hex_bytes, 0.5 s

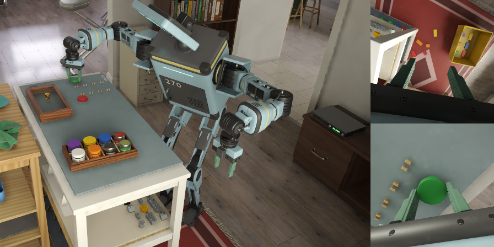R -540 1038 2036, 2 100 1, -98 1 18, 52. L 240 955 1204, 0 100 1, 68 1 -73, 62. Base. Camera 1072, 5 53 84, 100 -9 0

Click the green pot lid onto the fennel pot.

A4B6064827F78088039D38008008008008008006F0800800800
